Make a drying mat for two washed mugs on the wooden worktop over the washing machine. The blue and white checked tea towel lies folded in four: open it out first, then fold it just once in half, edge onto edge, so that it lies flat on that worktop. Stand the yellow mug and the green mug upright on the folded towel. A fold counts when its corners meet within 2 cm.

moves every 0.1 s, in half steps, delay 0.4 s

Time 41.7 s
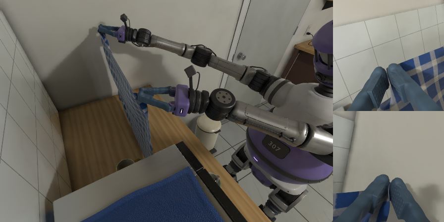C543 R422574474402483508508500600001e552608472 L486574341401490505505500600002e617595316

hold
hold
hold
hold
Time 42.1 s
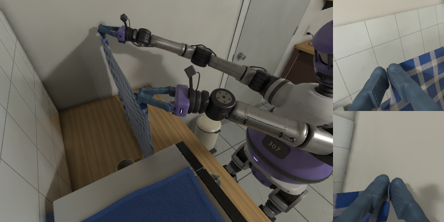C543 R422574474402483508508500600001e552608472 L486574341401490505505500600002e617595316

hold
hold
R504502503 L504502503
R509502506 L509502506
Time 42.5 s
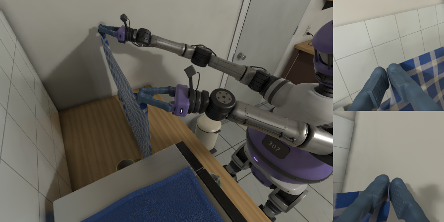C543 R422574474402483508508500600001e552608472 L486574341401490505505500600002e617595316

R516504511 L519504510
R524506515 L524506513
R529508518 L530508516
R533512520 L533512518
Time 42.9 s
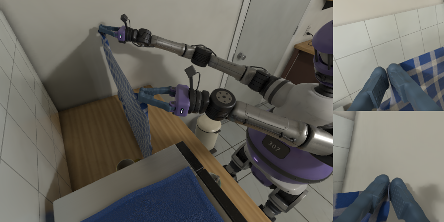C543 R422574474402483508508500600001e552608472 L487574341401490505505500600002e617595316

R540518524 L540518524e513496464
R546524527 L546524527e515496464
R551532532 L551530530498500498500e515498464
R555538533499500496500 L555540533499498494500e514496470
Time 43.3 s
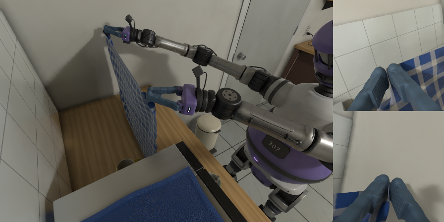C543 R428576478402483508508500600001e556612481 L493576344401490505505500600002e619594309

R557550535499502486500 L557550533501498486500e514488478
R558560537498502477500 L559558535500498478500e514480488
R562570538495502471500 L561568536500496467500e515474497
R562576538496502465500 L563576536499494461500e513472505
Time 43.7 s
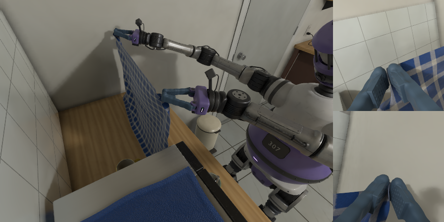C543 R439582484402483508508500600001e565618495 L504582351401491505505500600002e622594301

R562578538497502461500 L564578536499494459500e508476510
R564578538495504460500 L564578536499496459500e504482513
R564578538495504462500 L564576536501496460500e501486516
R564578538497502463500 L564574536501494460500
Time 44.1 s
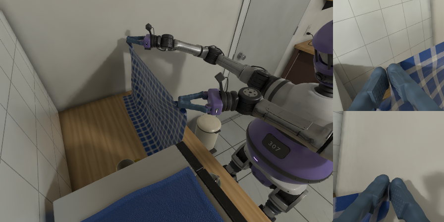C543 R452596492401501510510501599001e577622507 L517596358401510502502499600002e625590297

R564578538497502463500 L564576538499494459500
R564580536494504464500 L564576538499496461500
R563580536496504469500e544516516 L564578536500498465500
R563578536497504473500e544522514 L563578534501500470500
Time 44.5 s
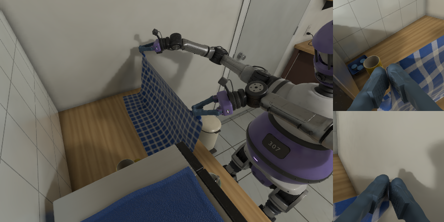C543 R467612500405529512513500599001e589626515 L532613366408539498498499600002e626586300

R561578536496504479500e554516516 L561576536501502474500
R561580536497502483500e558514515 L561578536500504478500
R561580536497502483500 L563578536500506478500
R559578535497504485500 L561576534500504478500
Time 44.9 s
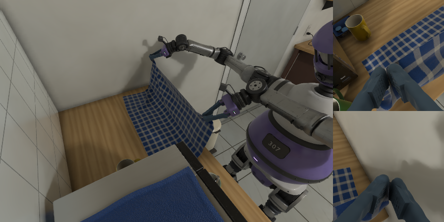C543 R481630509415551514516500599001e599629519 L546631375422563496495500600002e624587304

R559578535497504485500 L561578534500504478500
R561576536497504485500e556516504 L561578534500504478500
R559576535499504486500 L561578534500504480500
R555574533498502487500 L557574533501504482500e485528526
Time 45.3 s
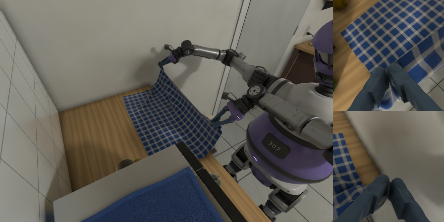C543 R495647517423562514518500598001e612633522 L560648383435576499498500600002e620592308

R549570529498502489500 L550568527501504486500
R540564524499502494500 L542562524500502490500
R533556518 L533556518
R527548517e523514496 L526550515
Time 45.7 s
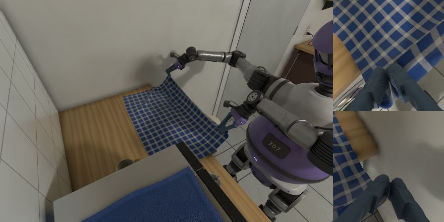C543 R508665524430570515521500598001e624636523 L574665390447585500501501600002e616599313

R518536511 L518536511
R511522506 L511522506
R506510503 L506510503500502498500
hold
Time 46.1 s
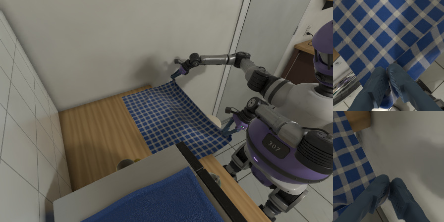C543 R517678529433573515522500598001e633637523 L582679395453588501502500600002e614604318

L500500500500500500500
hold
R500500500
hold
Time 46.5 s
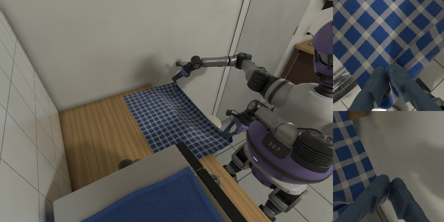C543 R519682531433573515522500598001e636639523 L585683397453588501503500600002e613607321

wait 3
R491488496 L497488495
R482472489 L491472492
R467452478 L484452489
R456434472e453490503 L479434484
R449424468 L475424481
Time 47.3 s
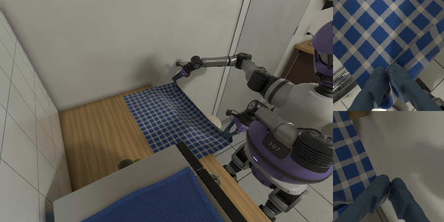C543 R519683530433573515522500598001e636639523 L585683397453588501503500600002e613607321

R445422466500500500500 L471422480
R442426463500498498500 L464426477500500502500
R438432460500496498500 L452430471501498506500
R430440459499494496500e413482486 L439438464500498510500
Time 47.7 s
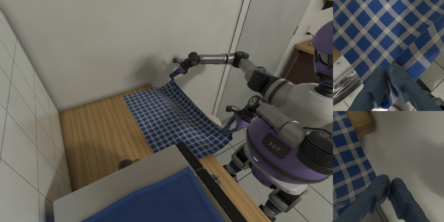C543 R512672526433573515522500598001e629637523 L581673394453588501503500600002e614603317

R425446456499490494500e405484476 L428446458499498514500e515480476
R423454453499488494500 L421450455501496518500
R422458451499486496500 L419456453500494520500
R422478451499480504500 L421478453498492520500
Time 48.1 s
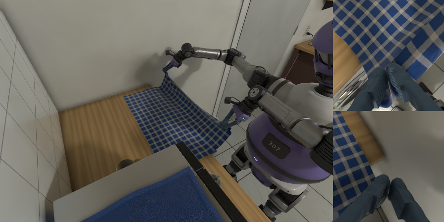C543 R499656518434574514520500598001e613631523 L573657389451587501502500600002e618597311

R420498451499472514500 L417496452498490522500
R418520450498466522500 L417516452498486524500
R418534450497460528500 L418532450497484526500
R422542451497460528500 L421542453497484526500
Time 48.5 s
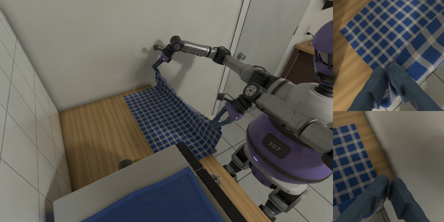C543 R482645507437577507511500599001e592627516 L556645379441581500499500600002e620594306

R429544456495466526500 L428546458498484524500
R443552467496478520500 L441554467499488516500
R457562478500488512500 L456562476500494510500e485538514
R468564484501494506500 L469564482
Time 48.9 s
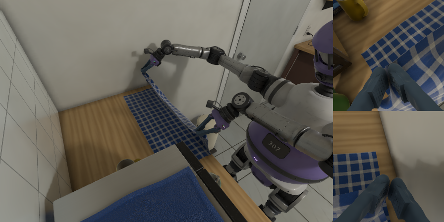C543 R464648496428568488485501599001e582625511 L538648368428569492489501599002e619598305

R476562487 L478562488
R483548493 L483548491
R491530496 L489532494
R496514497 L496516497
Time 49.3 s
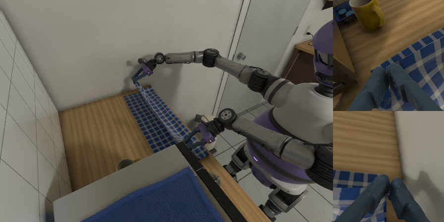C543 R450660487422557473467500594001e573626504 L524660360421559484480500598002e615607308

hold
hold
hold
hold
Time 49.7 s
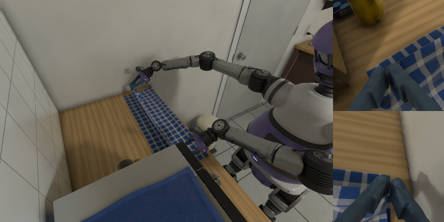C543 R446670485422556472466500594001e569628500 L520670358421559484481500598002e614614309

hold
hold
hold
hold
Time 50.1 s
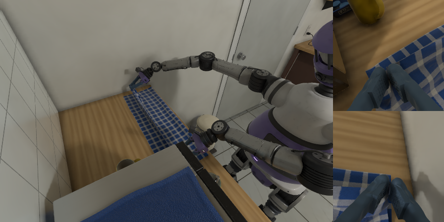C543 R446671485422556472466500594001e568628500 L520671358421559484481500598002e614614309

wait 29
R494504497500502500500 L495504495
R487508494500504500500 L490508490
R478516488500508500500 L481516484
R473522483500510500500e473500473 L474522477
R469526480500512500500 L472526475
R467524482500514500500 L472526475500502500500
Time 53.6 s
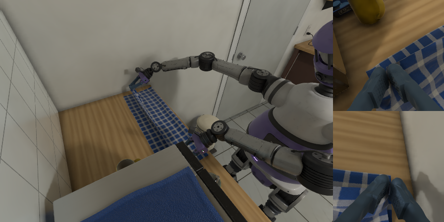C543 R445671485422556473467500594001e568629499 L519672357421559484481500598002e614614309

R472528485500512500500 L475524479
R480526488502510502500 L483526485e497514508
R491526494 L491522494
R500524498500502500500 L498520500
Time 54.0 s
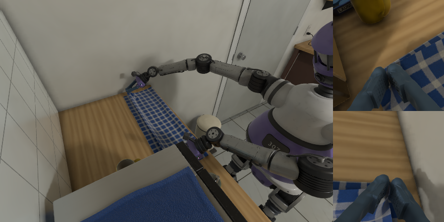C543 R439676481420556479475500597001e563629493 L513677352421559485481500598002e613619309

R504524499 L502522502
R504522499 L501518504
R504516499 L503514505
R504514501 L502510502
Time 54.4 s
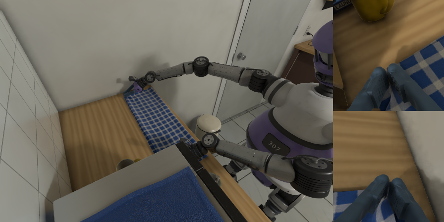C543 R436682479419556484480500598001e558631487 L510682350421559485482500598002e612622310

R500514500
R496514497 L496504499
R491512494 L494504499
R485512491 L492504499
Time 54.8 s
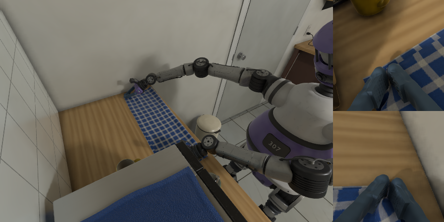C543 R436685478418555484481500598001e558633487 L511685350420559485481500598002e612625311

R482510489 L491504496
R482510489 L491502496
R485510491 L492502497
R491510494
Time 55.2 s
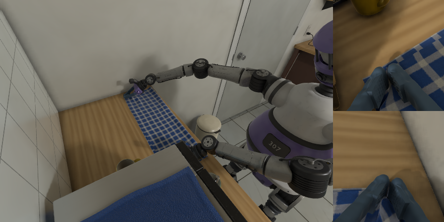C543 R435685478418555484481500598001e557634485 L510686350421559485481500598002e612625311

L496502499
hold
hold
hold
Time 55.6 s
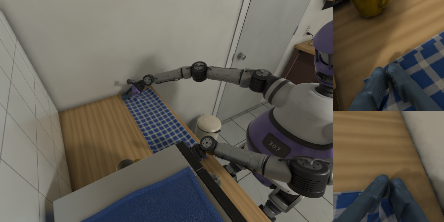C543 R432685476418556484481500598001e555636480 L509686349421559485482500598002e612626312

hold
R498504498500500498532 L498500500500500500532
R496500497 L498496498
R489498506 L500496488
R486498512 L505496483
R490486508 L505484487
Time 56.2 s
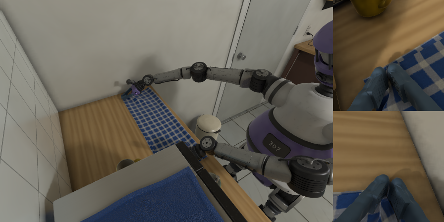C543 R432685476419556484481500598001e554636479 L509686349421559485481500598002e612626312

R497468506500500502516 L501466494500500500516
R512450502 L504452513
R525444495500500500517 L507446526498500500517
R532444492 L510444532e499462514
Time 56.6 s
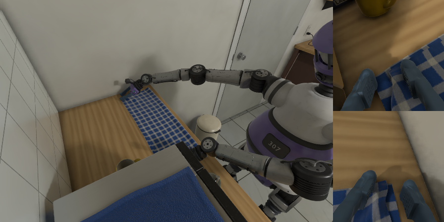C543 R430685477419556484481500598034e552638474 L509684347421559485481500598034e613625309

R532448490 L508448532500500500500e501462514
R521466494 L504466521
L501488506
hold
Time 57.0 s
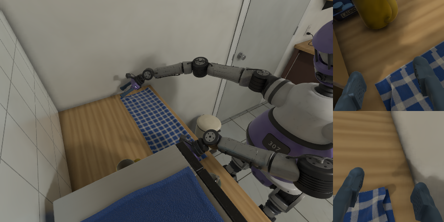C543 R433674477419556484481500598065e556630483 L510674350421559485482500598065e613620308

hold
R515502509500500498497 L498506498500500498495
R535502521501502494493 L497512493501502494481
R559504535502504490500 L494522489502504488500
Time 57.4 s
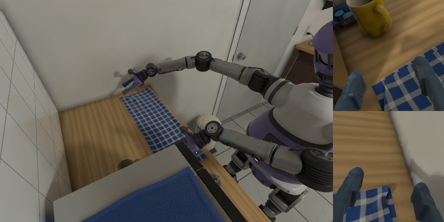C543 R437668476419556484481500598065e561624490 L511668353421559485482500598065e613614311

R577506547502504488492 L491530482503504486484
R588508553501506486500 L491534482503504484500
R591510555501506484495 L491536484503502484495
R589508555503504484500 L494534489502502488500
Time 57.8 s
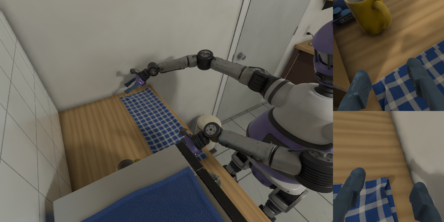C543 R442669479420559485482500598058e563623494 L510670353422562486483500598046e613615311

R584506552503504486500 L497532493501502494500
R566506539502504490500 L499528496
R542504524501502492500 L500526500
R520502512 L498520500
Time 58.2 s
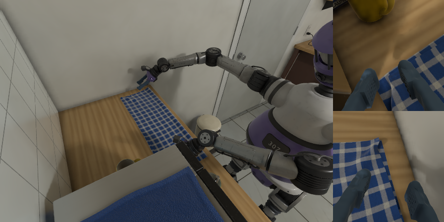C543 R461670491426567490486500599047e579625508 L508677349430571489485500599028e612620311

R505502505498500498497 L500514500
hold
L500502500
hold
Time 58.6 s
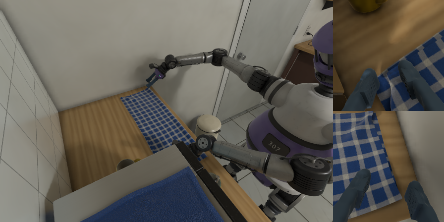C543 R474671498431572493489499599047e591629516 L508683348431572490486500599028e612624312

R500500500
hold
hold
R500508500500500500492 L498500500500500500491
R500516500500500500474 L498500500500500500482
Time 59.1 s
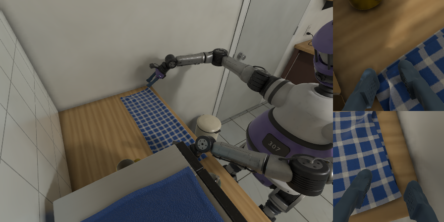C543 R474671499431572492489500599044e591629516 L508685348431572490485500599028e612625312

R500526498
R502536498500500500478 L502500500500500500486
R502538498
R500536500 L498500498
R497532504
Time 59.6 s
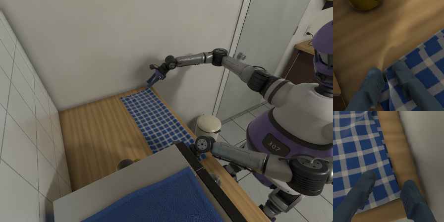C543 R474674499431572492489500599023e591629516 L508685348431572490485500599009e612625313

R497526508 L502502500
R494516513
R490506519 L500500500
R491504517
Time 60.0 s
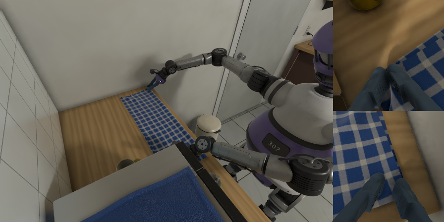C543 R474682498431572492489500599012e591629515 L508685348431572490485500599001e612625312

R494500511
R499482504
R500464498500500500506
R500452490
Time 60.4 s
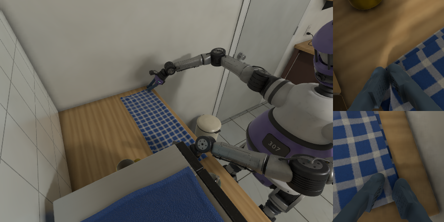C543 R473685502431572492489500599012e589628515 L508685348431572490485500599001e612625312

R499446482500502500512e506506501
R500448478e502508498
R500456480
R498474487
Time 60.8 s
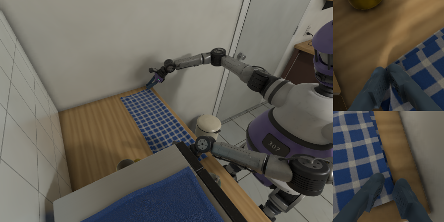C543 R472680502431572492488500599018e589628515 L508685348431572490485500599001e612625312

hold
hold
hold
R489500492500498502500 L500494502
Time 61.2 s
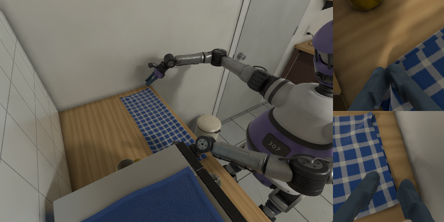C543 R472669498431572493489500599025e589629515 L508685348431572490485500599001e612625312

R477502483499498504504 L499488504
R458504474501500506500 L500478510
R443506465501498508505 L501472516500502500500
R436506460499498508500 L500472522500504502500
R433506457498498510504 L499474530499508504500
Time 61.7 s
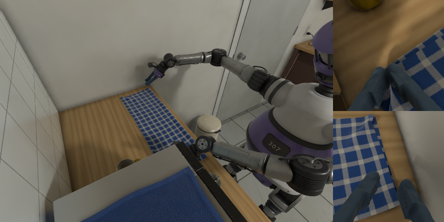C543 R471669497431572492489500599025e588629514 L508684348431572490485500599001e612625312

R431506457498498512500 L499482538499512508500
R431506457498498510500 L500490543500514510500
R434506459500500510500 L500500543500514510500
R440504462500500510504 L501508541501514508500
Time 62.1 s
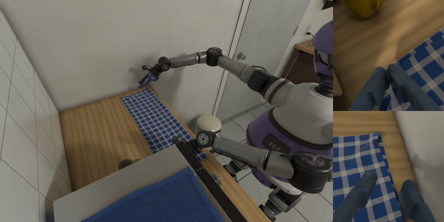C543 R460670490427568491487500599032e578625508 L508679352430571491487500599001e612622313

R454502471499498508500 L501514537501514508500
R471502482 L500516533501512508500
R485502493 L500512524501508506500
L499508516499506504500
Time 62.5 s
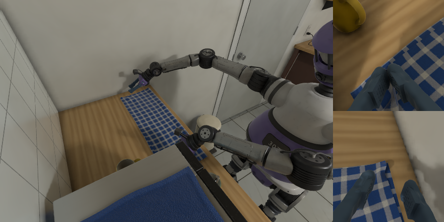C543 R444672480422562489486500599036e565623496 L508676361425566498497500600001e611621315

hold
L500500502500500500500
R500500500
L500500500
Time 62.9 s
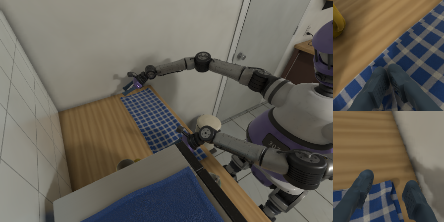C543 R437672475420559488485500599040e559625489 L508679368422562504505500600001e611624316

R500500500500500502495
R498502500 L501498494
R496506499500502500485 L500494488500496498500
R492510497500502502500 L500488478499492496500e503480496
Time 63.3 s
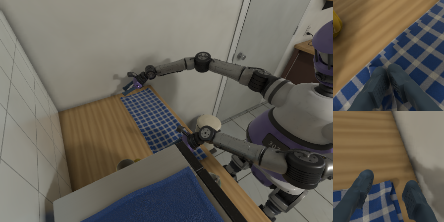C543 R437672476420559488485500599040e559625489 L508680369421562505506500600001e611624317

R491518496501502504490 L500484467499490494500
R488522498499504504500 L499484459500486490500
R487524495500504502500 L500492455500484488500
R489524496500502502500 L500502453500484488500
